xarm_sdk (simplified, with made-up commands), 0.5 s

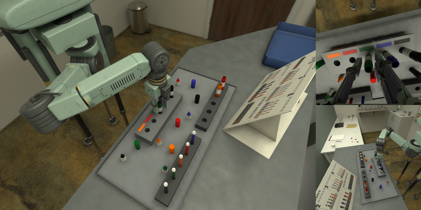R 582 75 91, 0 0 -100, 0 100 0, 32. Base. Camera 934 -261 707, -46 42 -78, 73 69 -5
arm.set_servo_cartesian([581.8, 74.6, 91.1, 179.9, 0.0, -179.9])
arm.set_gripper_position(225)
base.move(0.0, 0.0, 0.0)

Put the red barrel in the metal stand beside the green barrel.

arm.set_servo_cartesian([593.0, 102.1, 155.0, 179.8, 0.1, -179.9])
base.move(-0.2, -0.1, 0.0)
